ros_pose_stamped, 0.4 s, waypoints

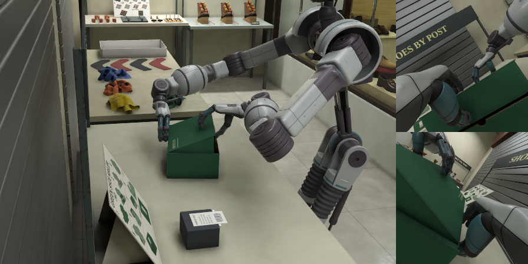R 715 -104 87, 0 35 -94, 1 94 35, 56, tips 21 20 154, 29 96 155, 6 96 154. L 517 6 171, 54 -1 -84, -84 1 -54, 62, tips 21 -17 154, 30 -99 155, 6 -100 154. Base. Camera 693 1938 945, -6 -92 -38, -100 5 3
right_pose: {position: {x: 0.7151, y: -0.1040, z: 0.0874}, orientation: {x: -0.005, y: -0.984, z: -0.176, w: 0.003}}
right_gripper: {position: 0.0556}
right_thumb: {thumb_x: 0.0212, thumb_y: 0.0203, thumb_z: 0.1537}
right_index: {index_x: 0.0295, index_y: 0.0963, index_z: 0.1550}
right_middle: {middle_x: 0.0056, middle_y: 0.0962, middle_z: 0.1544}
left_pose: {position: {x: 0.5168, y: 0.0058, z: 0.1713}, orientation: {x: -0.673, y: 0.685, z: -0.201, w: 0.194}}
left_gripper: {position: 0.0623}
left_thumb: {thumb_x: 0.0211, thumb_y: -0.0167, thumb_z: 0.1536}
left_index: {index_x: 0.0297, index_y: -0.0992, index_z: 0.1546}
left_middle: {middle_x: 0.0060, middle_y: -0.0995, middle_z: 0.1543}
base: {forward: 0.0000, left: 0.0000, turn_left: 0.000}

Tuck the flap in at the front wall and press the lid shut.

right_pose: {position: {x: 0.7146, y: -0.1038, z: 0.0867}, orientation: {x: -0.003, y: -0.984, z: -0.176, w: 0.002}}
right_gripper: {position: 0.0555}
right_thumb: {thumb_x: 0.0213, thumb_y: 0.0201, thumb_z: 0.1537}
right_index: {index_x: 0.0299, index_y: 0.0966, index_z: 0.1552}
right_middle: {middle_x: 0.0056, middle_y: 0.0959, middle_z: 0.1552}
left_pose: {position: {x: 0.5044, y: 0.0034, z: 0.1547}, orientation: {x: -0.679, y: 0.691, z: -0.178, w: 0.170}}
left_gripper: {position: 0.0594}
left_thumb: {thumb_x: 0.0218, thumb_y: -0.0188, thumb_z: 0.1536}
left_index: {index_x: 0.0297, index_y: -0.0989, index_z: 0.1546}
